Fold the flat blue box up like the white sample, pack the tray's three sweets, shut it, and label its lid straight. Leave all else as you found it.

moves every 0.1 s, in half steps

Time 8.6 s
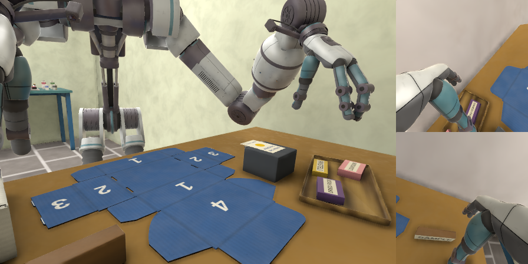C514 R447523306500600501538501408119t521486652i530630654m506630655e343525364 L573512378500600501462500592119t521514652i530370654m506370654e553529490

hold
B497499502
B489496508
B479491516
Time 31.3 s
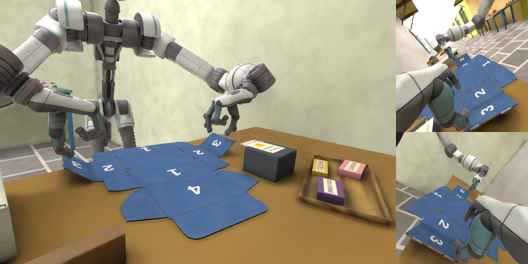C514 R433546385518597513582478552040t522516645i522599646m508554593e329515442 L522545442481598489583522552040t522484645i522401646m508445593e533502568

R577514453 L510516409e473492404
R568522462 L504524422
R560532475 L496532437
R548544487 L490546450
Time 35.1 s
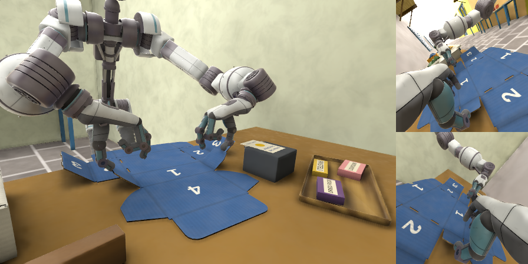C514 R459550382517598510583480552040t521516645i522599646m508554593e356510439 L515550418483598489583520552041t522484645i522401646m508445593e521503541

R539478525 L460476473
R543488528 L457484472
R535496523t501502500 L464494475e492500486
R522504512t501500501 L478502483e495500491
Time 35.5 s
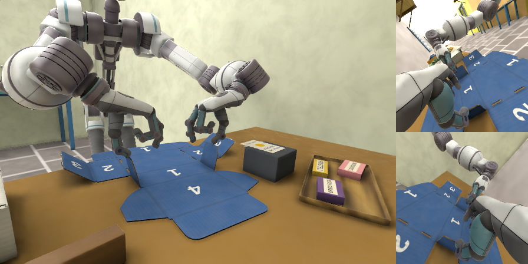C514 R466545386517598510583480553035t521521643i522599646m508554593e359510439 L508545414483598489583520552035t521479643i522401646m508445593e520501538

R506508501t502499501 L494506494t501502501
R492510495t502498502 L507508503t501503502
R476512484t502496502 L525512513t501504502
R461516475 L540516522t502504502
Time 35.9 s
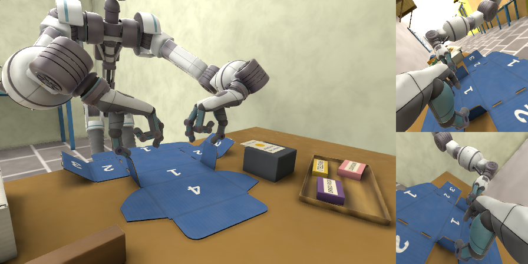C514 R465545386518598510582479553037t521519644i522599646m508554593e359510439 L508545414483598489583520552037t521481644i522401646m508445593e521501539

R456522471t502497501 L547522527499498503500
R459528471502504499500 L544526525499496503500t501502501
R468534475502508499500t500499500 L536534520501492502500t500501500
R477548481500512500500t499500500 L527548514500490500500
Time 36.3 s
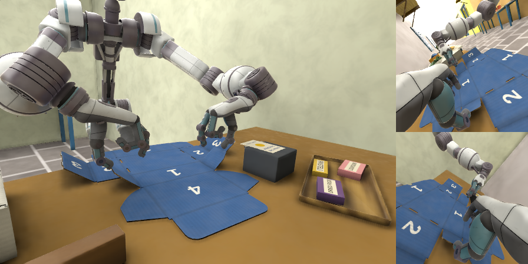C514 R457551380519598511584478550040t523516645i522599646m508554593e354511439 L517550419482598488581522554040t523484645i522401646m508445593e522503543

R484552486500512500500 L521552508500488500500t500499500
R488548488500510500500 L515548505500488500500e499514517
R492530491500508500500 L511530503
R495512496 L504514502
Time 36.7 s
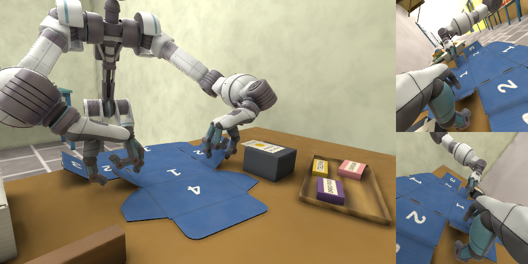C514 R454560378519598510587478544040t522517645i522599646m508554593e352514441 L520560420483598487577522560039t523483645i522401646m508445593e522506546

R498504501 Lt499500500
hold
hold
hold
hold
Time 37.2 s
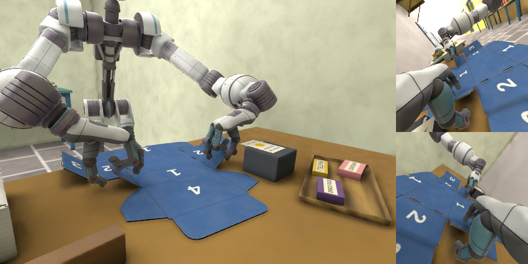C514 R454560378519598510587478543040t522517645i522599646m508554593e352514441 L520560421483598487577522560039t522483645i522401646m508445593e522506546

R499502503 L500500500
hold
R498502501
hold
hold
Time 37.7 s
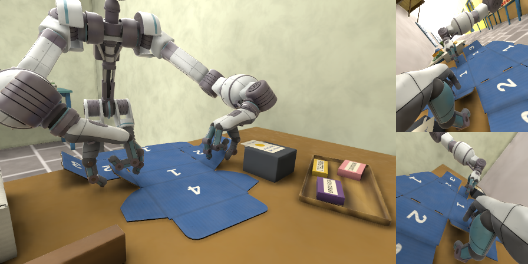C514 R454561378519598510587478543040t522517645i522599646m508554593e352514441 L520560421483598487577522560039t522483645i522401646m508445593e522506546

R508502505 L492502495
R516502511500502500500 L484502489500498500500
R523498514502508499500e496508505 L478498483499490503500
R526488512504518495500 L480490482496482505500
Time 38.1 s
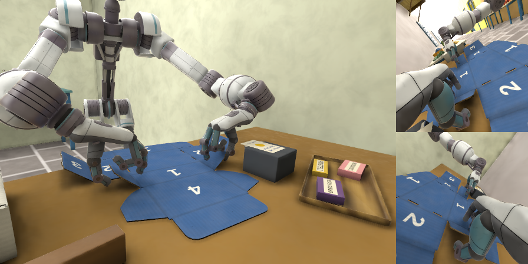C514 R456561379519598510588479542040t522517645i522599646m508554593e352515442 L518560419483598487576522561039t522483645i522401646m508445593e521507546

R526478508506528491500 L482480483495472508500
R522474505508534490500 L487472482495466510500
R521474504508536490500 L490472483496462512500
R521478504508538490500 L490478483496462512500
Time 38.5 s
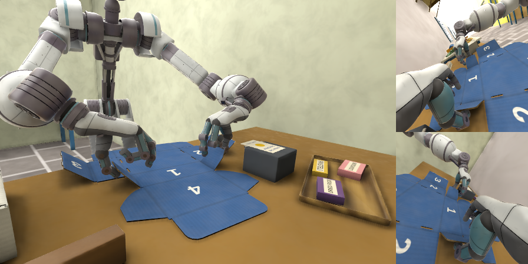C514 R462556381527596510594472520040t522516645i522599646m508554593e348521446 L514555414480596480558528576039t522483645i522401646m508445593e522511552

R521484504508538490500 L488484481496462512500
R521488504509538492500 L488486481496464512500e504512533
R521488504511538491500t500501499 L490490483497464514500
R522492505511536491500 L489494486497462514500
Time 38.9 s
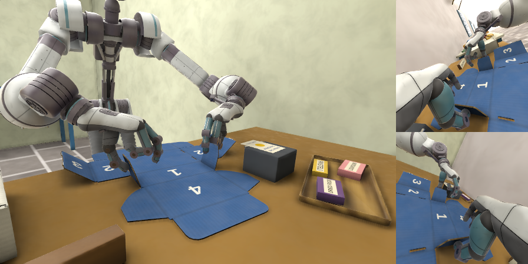C514 R466552381534594508594466491040t522517645i522599646m508554593e343527451 L512552410478594473533533588040t522483645i522401646m508445593e522513558

R520498506512536493500 L486498485499462514500t501500499
R519500505513538494500 L486500485499464514500
R517504504513538494500 L489504486499464514500
R517506504513536494500t501500500 L490508487499464514500
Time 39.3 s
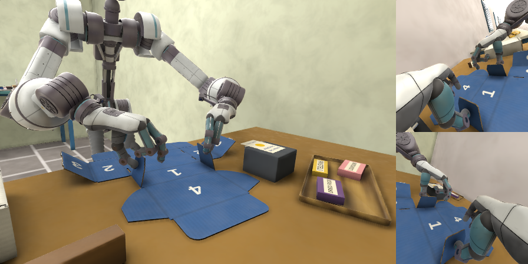C514 R470552382540591507587465464039t521517645i522599646m508554593e342532457 L509552407476591467506535593040t521483644i522401646m508445593e521516562

R515510505513536494500 L491508489502464515500
R515512505516536495500 L492514491503464517500
R513520506517536497500 L490518492503464517500
R515522505515534498500 L489526490504464514500t502500501
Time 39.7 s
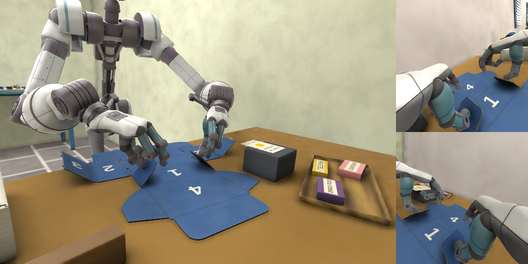C514 R473554382545589507573468440039t521517645i522599646m508554593e345538464 L508554405474589462478532592040t522483644i522401646m508445593e516523563

R518532510511528498500 L485534488505472511500
R521536511506518499500t502500500 L483538487504482507500
R514530508503508501500 L488528491
hold
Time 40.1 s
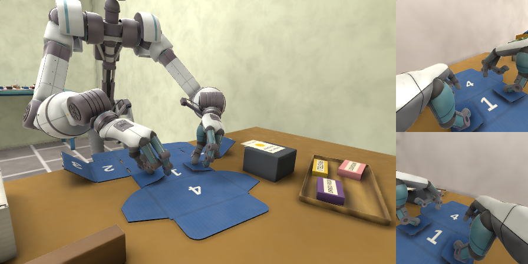C514 R477560384547588506564471429039t523517644i522599646m508554593e349543470 L505559403474588461463528589039t523483645i522401646m508445593e508530561

Rt500499501 Lt500501500
hold
hold
R499502498 L500504500t500502501
R491488494498496501500t499498501 L508490505499504498500t499502501
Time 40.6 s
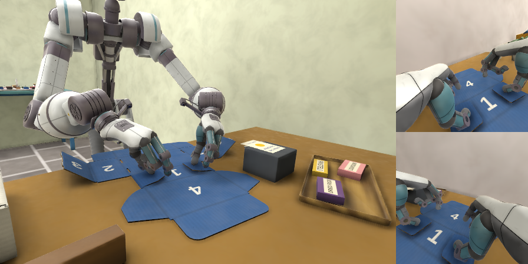C514 R476560384546588506564471429038t523518645i522599646m508554593e349543470 L505559403475589461463528589039t523482645i522401646m508445593e508530561

R482474490496490500500 L516474511497508495500
R481468488489480502500 L519468512496520490500
R485476495485472502500t499499500 L512478512496530486500
R488484496485466502500 L511482507497534483500
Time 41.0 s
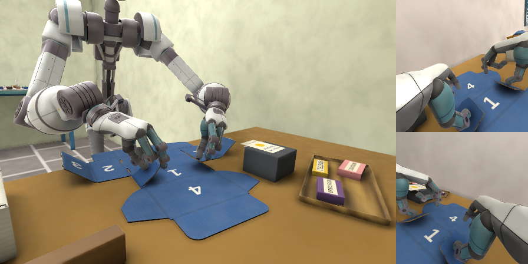C514 R473554382544589505572467439040t522516646i522599646m508554593e344539464 L508554405476589462477533592040t522484646i522401646m508445593e515524563

R489488497486464504500t499499499 L510488508498534485500
R490482495486466504500 L510480508496534486500
R488476496488468503500t500501499 L508476509497532488500t500500499
R489464497490472504500 L508462509498528489500t500499499
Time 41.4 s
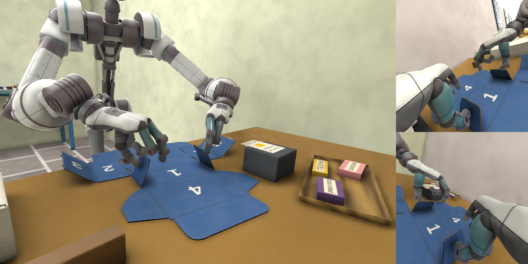C514 R471551382541591506585464462041t521516645i522599646m508554593e341532456 L509550407477591465502536593040t522484645i522401646m508445593e522516563

R490452499492478502500 L504452507499522491500
R493450500495484503500 L503448505501516494500
R494458499498490501500 L502458503501510497500
R497472499 L504472502499506498500
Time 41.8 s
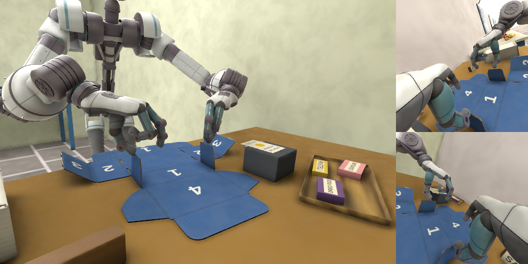C514 R469541382539592507590464474039t522517645i522599646m508554593e341527451 L510541408477592468515536592039t522483645i522401646m508445593e526510561

R500492500500498500500 L501492502e506490499
hold
hold
R500500500
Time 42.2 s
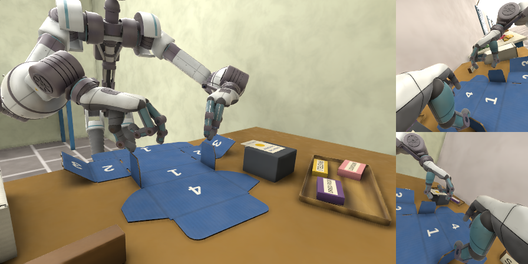C514 R469540382538592507590464475039t522517645i522599646m508554593e341526451 L510540408477592468516536592039t522483645i522401646m508445593e526509561

Ri500501500
Rt501496503i499505503
Rt503489506i499515507
Rt499478508i499524507
Rt498477505i501521503
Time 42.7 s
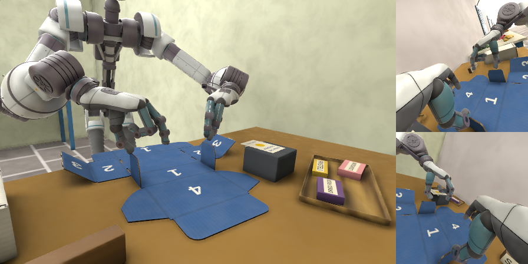C514 R469540382539592507590464475061t523504651i521617654m508554593e341526451 L510540408477592468516536592039t522483645i522401646m508445593e526509561

Rt498484501i501510500
Rt500492499i501505499
Rt500496499
hold
hold
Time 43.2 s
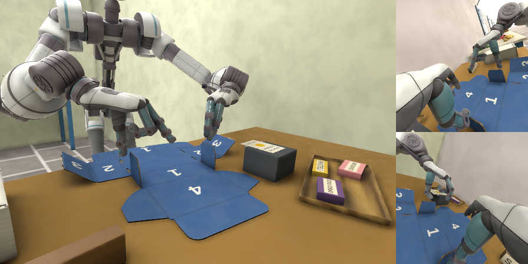C514 R469540382539592507590464475084t521486652i522628653m508554593e341526451 L510540408477592468516536592039t522483645i522401646m508445593e526509561

Lt500504503i499495503
Lt503512506i499485507
Lt499522508i499476507
Lt498523505i501479503
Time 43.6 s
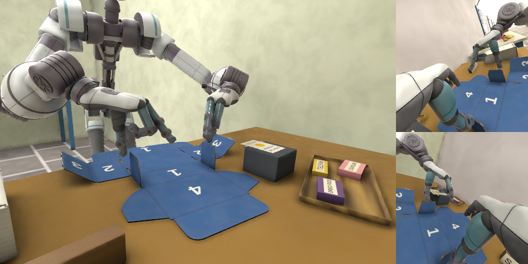C514 R469540382539592507590464475085t521486652i522628653m508554593e341526451 L510540408477592468516536592069t523501653i521378654m508445593e526509561

Lt498516501i501491500
Lt500508499i501496499
Lt500504499
hold
hold
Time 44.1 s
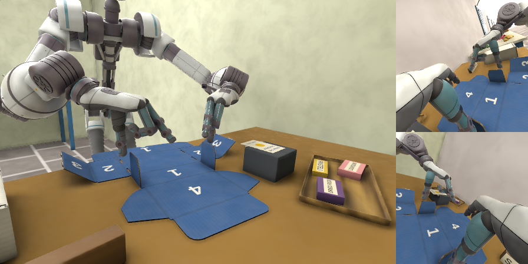C514 R469540382539592507590464475085t521486652i522628653m508554593e341526451 L510540408477592468516536592085t521514652i522371653m508445593e526509561

L487502525499502498500t500497501i499503501
L472504550497502495500t500494502i499506502
L459506579496504493500t500491501i500509501
R500500504502502503500 L452504593495504491500t500490501i500510501
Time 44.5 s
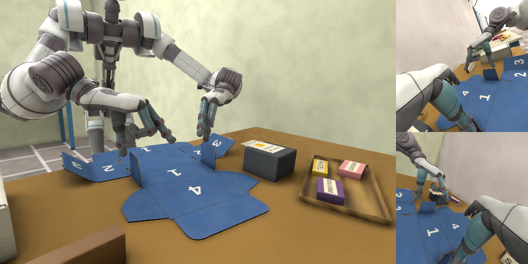C514 R469540381539592507590464475085t521486652i522628653m508554593e341526451 L506540417480592466519537591076t521508653i521378655m508445593e528510571

R506506513505506509500 L447506601495506491500t500490500i500510500
R511514521509510515500 L443508598493506493500t500490500i500510500
R513518525512512519500 L445508593493502493500t500490500i500510500
R513518525513512520500 L448510586494496494500t500490500i500510500
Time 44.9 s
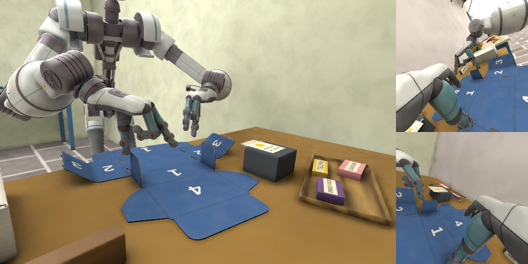C514 R471543385531595511591474468085t521486652i522628653m508554593e342526450 L495541437485591462523540588056t521495654i521392655m508445593e530512591

R512518528513512520500 L447510575494490494500t500490500i500509500
R514518527512512519500 L447514563494484494500t500491500i500504500
R513520525512512519500 L446514550493478497500t500498500i500503500
R511524521510510517500 L447514540492470498500t500498500
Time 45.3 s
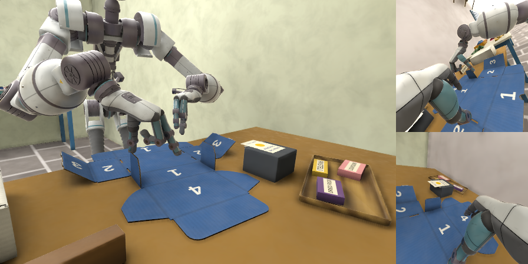C514 R473547391519597517590490458085t521486652i522628653m508554593e347525450 L485544451493590457515544589042t521485654i521399655m508445593e523520606

R508532516508508514500 L449516531492464498500i500504500m500500499
R506540513505506509500 L450518529492462498500t500490499i501511499m500500497e376608532
R504544507503504505500 L450516526492462498500t500499500i500500499m500501500
R502550503 L450516526492460498500t500501500i500496500m500500501
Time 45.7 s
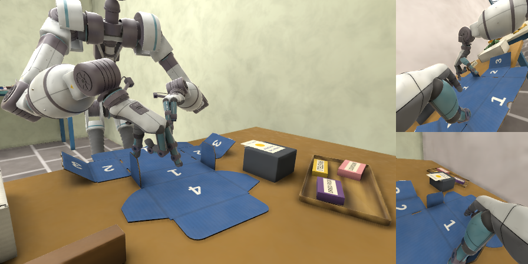C514 R474554394513597521589498454085t521486652i522628653m508554593e350526451 L475546457505587451493549587033t521480653i522407654m508446591e499541614

R500544500 L450516526492460498500
R500538500 L449518524493460497500
R499526498 L447518525492460495500
R500524500 L449518524492460498500
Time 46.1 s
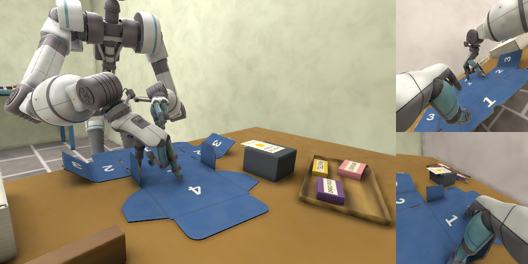C514 R474562394513597521589499454085t521486652i522628653m508554593e350528453 L467549462518584449473554580039t521483653i522401655m508445593e464557618

R500518500 L454514521493466497500e339530510
R500516500 L465512515496474498500e396514503
R500518500 L480510505498486497500e451506500
Rt500501500 L493506500499494498500e483502499
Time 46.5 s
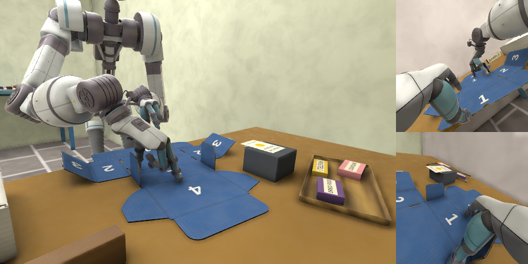C514 R474563394512597522589499454086t522485652i522628653m508554593e351528453 L459551466530582450457558569040t521483653i522401655m508445593e440561620

R499516503 Le498502497
Ri499503499
Rt500503501
Ri499503499
L502500496
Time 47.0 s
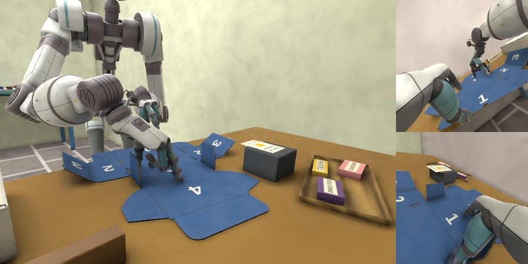C514 R474563394511597522589500454086t522485651i522629653m508554593e351528453 L459551466531581451456558569040t521483653i522401655m508445593e440561620

L501502494
Rt500503501
hold
hold
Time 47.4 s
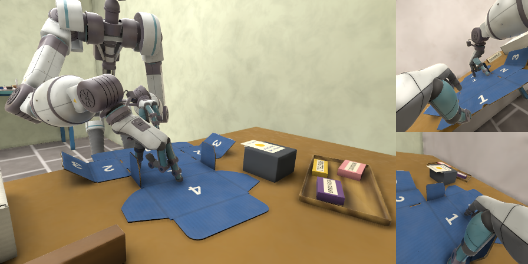C514 R474564394511597522589500454086t522486652i522629653m508554593e351528453 L459551466531581451456558569040t521483653i522401655m508445593e440562619

L502518499496500498500
L502538499490500495500
L502556499485500491500e466490540
L501558494484500489500e481490533
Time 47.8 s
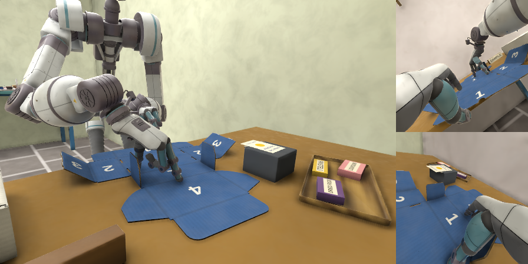C514 R474563394511597522589500454086t522486652i522629653m508554593e351528453 L460559465534576445459565564040t521483653i522401655m508445593e436561624

Ri500502499 L507546484488500491500e512496512
L516528473492500495500e523502488
L521508466e525506473
Rt499503500 L522492467501500502500e527508464
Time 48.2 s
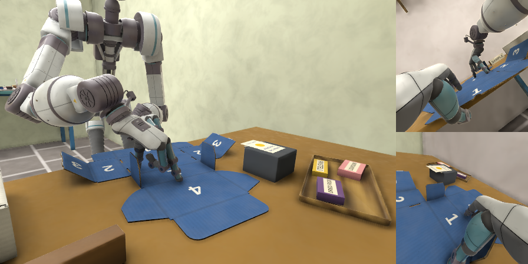C514 R474563394511597522589500454086t522485652i522628653m508554593e351528453 L463563460537572441461569561040t521483653i522401655m508445593e439560623

Rt499504500 L518470475511500507500
Ri499504498 L515452482521500515500
Rt499505501 L514444477527500516500
Rt500506501i500504498 L517448471528502518500
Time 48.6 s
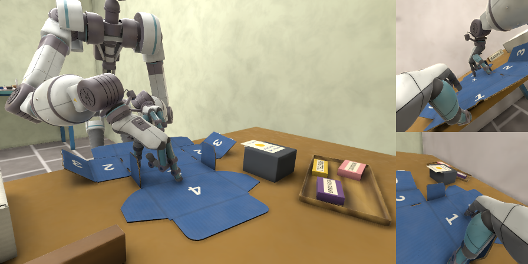C514 R474563394511597522589501454086t521485651i521628653m508554593e351528452 L465556457531581450456559568043t521486653i522401655m508445593e448562612

Rt500507501 L524454462526502519500t501496500
Ri500505498 L529460456524502520500
Rt499506502 L532472450524500520500t503492500e548490391
L534480444523500521500t503492500e564480395
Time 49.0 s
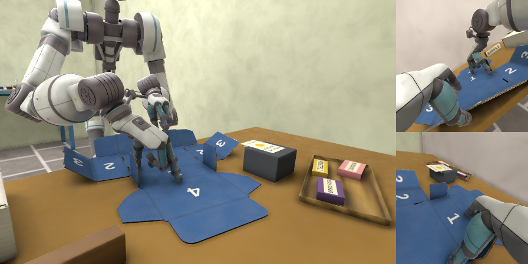C514 R474563394510597522589502454084t522487651i521629653m508554593e351527452 L470548449517593466450538578044t520487653i522401655m508445593e458561592

Ri501505498 L537490442519500523500t503491500e575472404
L539498445518502522500e561472416
Rt498504500 L539508445515502521500t503491500e538478428
Rt498504500i501505498 L536516447513502520500t503491499
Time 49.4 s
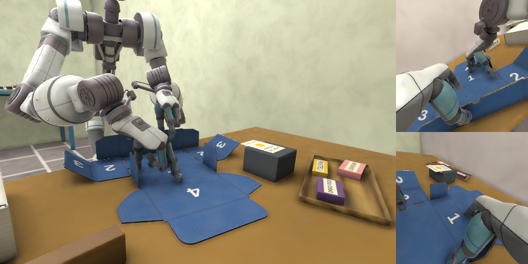C514 R474563394511597522589500454084t522488652i521629653m508554593e351528453 L477548439503597477447520582040t522484653i522401655m508445593e470556575

L535528450512500519500t502492499
L532534452510500517500
L528540457507500512500e527482472
L522540467505502504500t500497500e529486487
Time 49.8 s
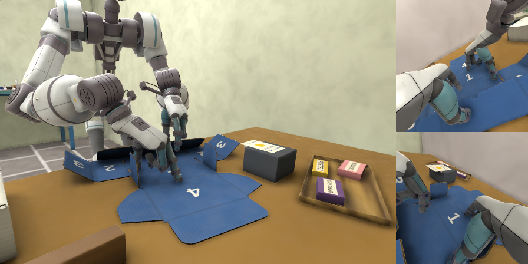C514 R474563394511597522589501454084t522488651i522629653m508554593e351528452 L482554431493599485446509584039t523482653i522401655m508445593e473553565

L515528482501500502500e515494498
hold
Ri501505497 L505524492t498493501
Ri500506497 L503522493t498492501
